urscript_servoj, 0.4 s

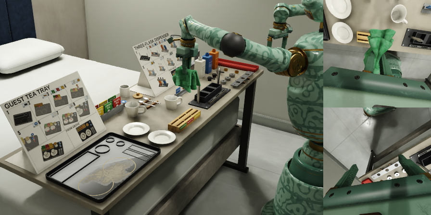R joints 126 36 -99 111 -104 107 -141, 452 -135 241, 0 0 -100, 0 100 0, 110. L joints 3 113 12 95 147 -108 60, 435 511 263, 1 1 -100, 28 -96 0, 15. Torso joints 243. Base. Camera -886 1598 903, 73 -52 -44, -58 -81 0
servoj([2.2072, 0.6313, -1.7281, 1.9431, -1.8160, 1.8687, -2.4568]) # right
rq_move(0) # right
servoj([0.0483, 1.9681, 0.2064, 1.6506, 2.5626, -1.8921, 1.0449]) # left
rq_move(221) # left
set_torso([0.243])
set_base([0.000, 0.000, 0.0000])

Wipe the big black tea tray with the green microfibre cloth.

servoj([2.2071, 0.6249, -1.7280, 1.9387, -1.8159, 1.8698, -2.4552]) # right
servoj([0.0438, 1.9654, 0.2081, 1.6437, 2.5627, -1.8926, 1.0411]) # left
rq_move(238) # left
set_base([0.001, 0.005, -0.0001])
